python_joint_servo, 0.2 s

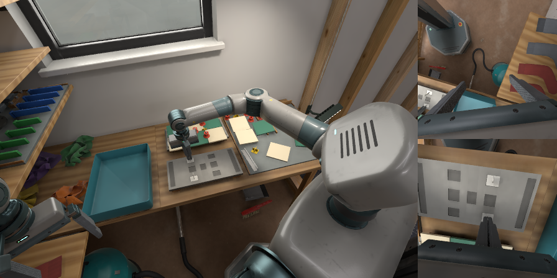R joints 88 12 -91 81 -95 92 -83, 659 -15 68, 3 -8 -100, 48 88 -6, 1. L joints -4 120 16 112 121 -88 27, 435 480 315, 0 0 -100, 0 100 0, 128. Torso joints 609. Base. Camera 88 289 817, 56 -43 -70, -65 -75 -6
right.servo_j([1.534, 0.211, -1.584, 1.410, -1.664, 1.609, -1.443])
right.gripper.move(0.001)
left.servo_j([-0.076, 2.092, 0.277, 1.962, 2.117, -1.532, 0.473])
left.gripper.move(0.128)
torso.move(0.609)
base.move(0.000, 0.000, 0.000)

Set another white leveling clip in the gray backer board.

right.servo_j([1.513, 0.246, -1.551, 1.407, -1.632, 1.576, -1.483])
right.gripper.move(0.000)
